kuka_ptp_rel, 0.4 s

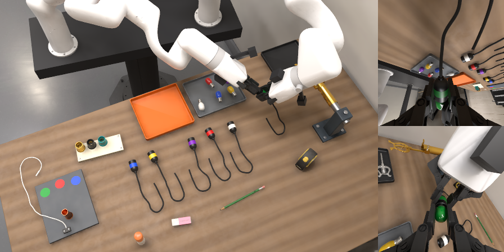R joints 46 48 8 75 15 -1 -54, 600 303 160, 51 69 -52, 84 -27 46, 21. L joints -28 45 30 60 5 100 52, 630 344 145, -30 -44 -85, 81 -59 2, 25. Camera 1182 -100 1195, -42 14 -90, 27 96 2

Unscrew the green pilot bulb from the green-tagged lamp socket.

R: PTP_REL {A1 -4.33, A2 0.22, A3 2.84, A4 0.54, A5 -23.45, A6 -0.19, A7 -27.27}
R: GRIP(15.1)
L: PTP_REL {A1 0.26, A2 0.54, A3 -0.10, A4 -0.89, A5 0.06, A6 0.67, A7 0.47}
L: GRIP(0.0)
